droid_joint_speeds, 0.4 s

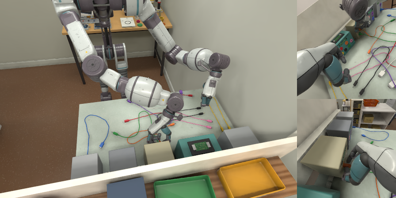R joints 78 -13 -82 49 29 -100 168, 796 212 82, 49 13 -86, -10 -98 -20, 9, tips 24 37 134, 26 79 136, 9 54 92. L joints 26 33 21 101 53 -92 -31, 612 515 159, -1 -1 -100, -90 43 1, 12, tips 24 -35 133, 26 -81 135, 9 -54 93. Torso joints 536. Base. Camera 1180 28 943, -63 17 -76, 21 98 4

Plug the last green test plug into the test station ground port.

[0.04, 0.11, -0.01, 0.32, 0.07, -0.19, 0.10, 0.93, 0.000, 0.000, 0.000, 0.000, 0.000, 0.000, 0.000, 0.000, 0.000, 0.01, -0.08, -0.08, 0.09, -0.06, -0.01, 0.12, 0.92, 0.000, -0.004, -0.001, 0.000, 0.006, 0.000, 0.000, 0.000, 0.000, -0.001, 0.000, 0.000, 0.000]
